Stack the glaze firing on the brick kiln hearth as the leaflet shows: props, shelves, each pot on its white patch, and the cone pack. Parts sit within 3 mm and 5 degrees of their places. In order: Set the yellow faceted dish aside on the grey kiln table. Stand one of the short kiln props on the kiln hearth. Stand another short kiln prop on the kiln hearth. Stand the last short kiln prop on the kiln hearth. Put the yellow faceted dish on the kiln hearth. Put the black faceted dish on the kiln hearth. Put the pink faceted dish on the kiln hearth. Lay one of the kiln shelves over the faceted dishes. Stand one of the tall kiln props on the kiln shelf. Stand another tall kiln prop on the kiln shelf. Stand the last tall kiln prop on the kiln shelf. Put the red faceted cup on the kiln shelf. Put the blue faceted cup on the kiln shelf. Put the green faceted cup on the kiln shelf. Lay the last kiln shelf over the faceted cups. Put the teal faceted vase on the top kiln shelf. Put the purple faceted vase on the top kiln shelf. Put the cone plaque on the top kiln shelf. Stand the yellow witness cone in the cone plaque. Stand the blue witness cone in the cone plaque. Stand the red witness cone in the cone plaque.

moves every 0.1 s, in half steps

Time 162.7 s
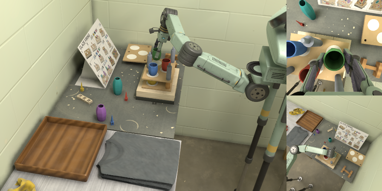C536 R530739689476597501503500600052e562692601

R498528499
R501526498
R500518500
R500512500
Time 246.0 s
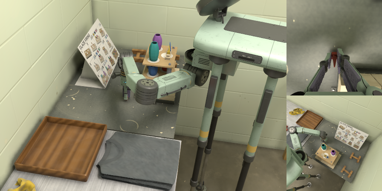C536 R486780637499600500515500599015e510712551

R500436500500502500500
R500408500500506500500
R500390500500514500500
R501376503500528500500e505460510
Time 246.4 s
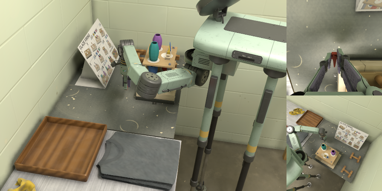C536 R486760637499600500522500598015e513704551

R505374508499542497500e498462516
R512378519499550497500e490460526
R522378534500556500500e484458539
R530388545500558500500
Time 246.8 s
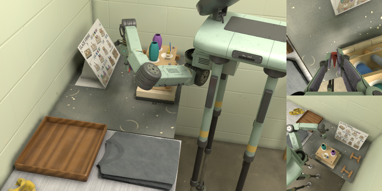C536 R489734642499600501556500583015e511695556

R535394555498558499500
R538398565498558499500
R539406574500560500500
R543412580501560498500
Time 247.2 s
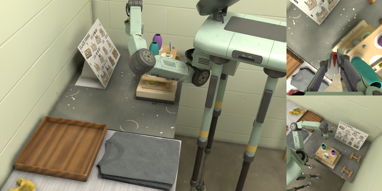C536 R496715654499600500583501556015e505686571

R548416584501560498500
R561424571500558500500
R581434553500556500500
R597450521500554500500
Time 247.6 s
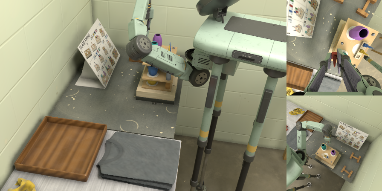C536 R512697670499600500599501512015e502678589

R609470487500552500500
R611496466501542498500
R611520460499532497500
R600544465499522497500
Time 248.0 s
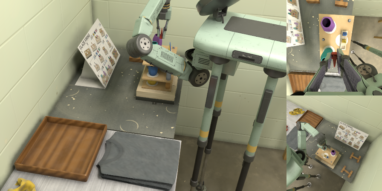C536 R535697663499600501599502483015e502677590

R581564477
R552572487
R524570494
R507560498
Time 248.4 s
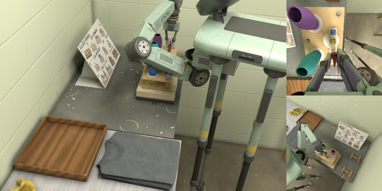C536 R545712661499600500598501481015e501680588

R500538500501500498500
R500520500
R500508500
hold
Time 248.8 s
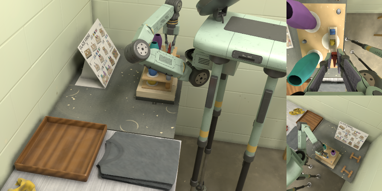C536 R545716661500600501598500481015e500683587

hold
R496508500500502500500
R491516501500504500500
R490524503502504501500
R492528504502504501500
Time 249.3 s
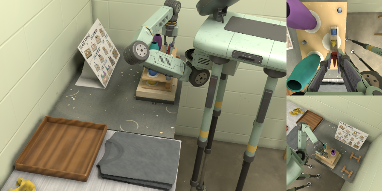C536 R544719661500600501598500479015e498685587

R496526500
R500520500
R500514500
R499512502
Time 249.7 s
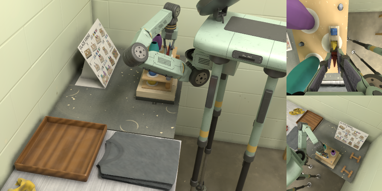C536 R543723661500600501597501478015e498687587

R497510501
hold
hold
R500502500
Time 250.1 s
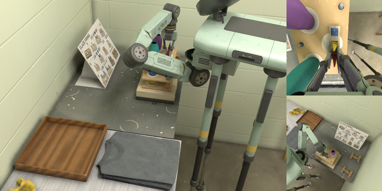C536 R543724661500600501597501478015e497687586

R500502500500500500510
hold
hold
hold
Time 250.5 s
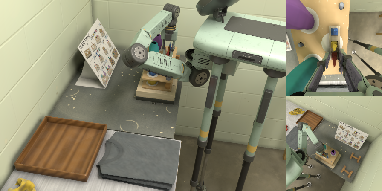C536 R543724661500600501598501478025e497687586

R500496500
R500486500
R500472500
R500448500
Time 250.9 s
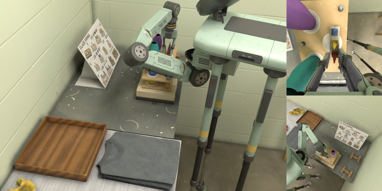C536 R543720661500600501598501478025e498686587

R500430504
R502434518
R506450530498500499500
R508488535
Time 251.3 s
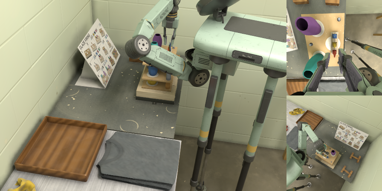C536 R544707666500600501598500478025e500679591

R509518533497500501500
R505528521
R503522510
R501514503
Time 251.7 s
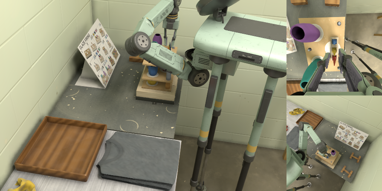C536 R545712669500600500597500478025e500678596

hold
R499502502
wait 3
R500500500500500500527
hold
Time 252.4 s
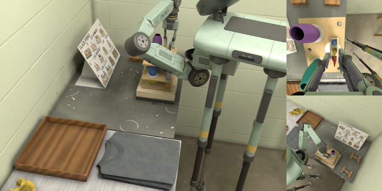C536 R545713670500600500597500478026e500678596

hold
hold
hold
hold
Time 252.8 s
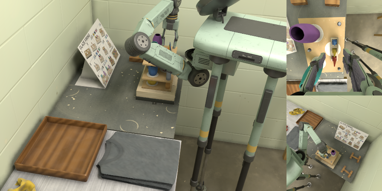C536 R545713670500600500597500478052e500678596

R500506500
R501516498
R501532498500498500500
R500548500
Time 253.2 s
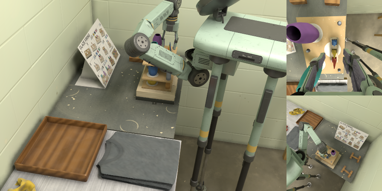C536 R545716669499600500598501478052e499679595

R500552500
R500546500
R502534501
R500522500
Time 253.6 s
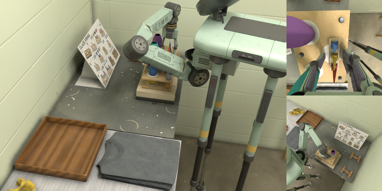C536 R545726669499600500598500479052e498682595

R500512500
hold
hold
hold
R500500500500500500473
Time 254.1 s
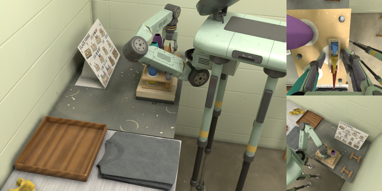C536 R545728669500600500598500479052e497683594

hold
hold
hold
hold
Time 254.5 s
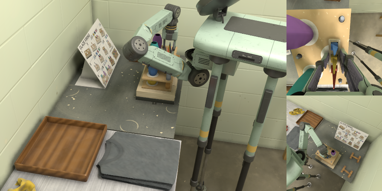C536 R545728669500600500598500479029e497683594

hold
R500500500500500500493
hold
R500498500500498500500
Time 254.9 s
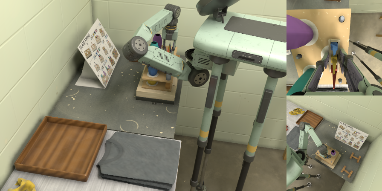C536 R545728669500600500598500479029e497683594

R501496498500496500504
hold
R501500498
R500504500
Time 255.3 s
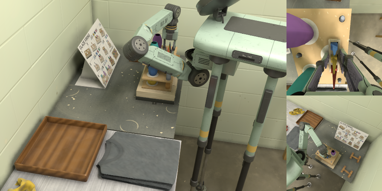C536 R545728669500600500598500480029e498682594

hold
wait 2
R500500500500500500518
hold
hold
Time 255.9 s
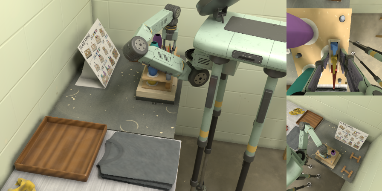C536 R545728669500600500598500480035e498683594

hold
hold
hold
R500494500
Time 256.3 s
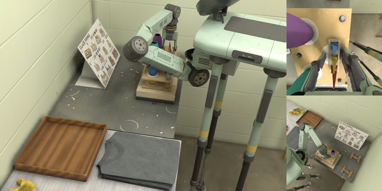C536 R545728669500600500598500480047e498683594

R500484500
R500466500
R500444500
R500428500
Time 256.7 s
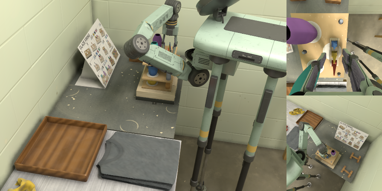C536 R545719669500600500598500480047e499680594

R502414501
R503410499
R504408500
R516420497
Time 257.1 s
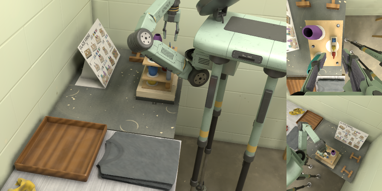C536 R546699669500600500598500480047e503673596

R534438493e515474523
R547454489e507486534
R546474491e499494538
R536488494e497498531
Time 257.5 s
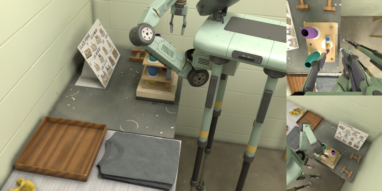C536 R555691667499600500598501480047e505669602

R523494496e497500520
R514496497e498502512
hold
hold
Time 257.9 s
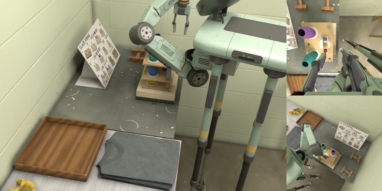C536 R558690667500600500598500480047e505669606

hold
hold
hold
hold
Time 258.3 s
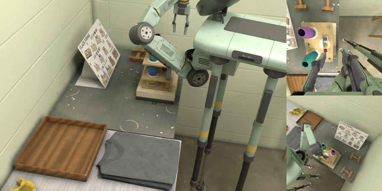C536 R557690667500600500598500480047e505669606

hold
hold
hold
hold
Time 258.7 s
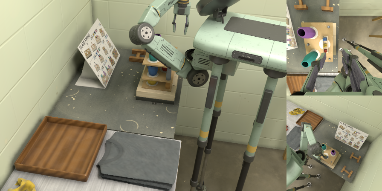C536 R557690667500600500598500480047e505669606

done
